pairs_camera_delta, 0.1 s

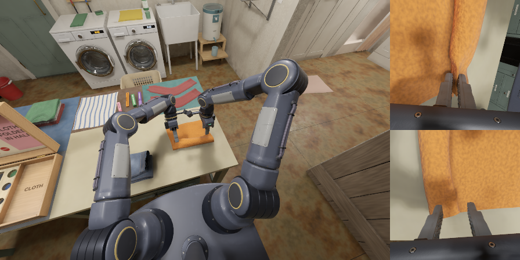R 61 -3 808, 3 63 78, -28 -74 61, 37. L -106 56 808, 19 95 25, 21 21 -95, 8. Base. Head -16 56. Camera 1556, 0 -56 -83

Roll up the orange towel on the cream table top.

R: position x=+3 y=+8 z=-8 rotation rx=+7.9 ry=-2.1 rz=+1.4 | L: position x=+0 y=+0 z=+0 grip=-2 | base forward=+0 left=+0 turn_left=+0.0
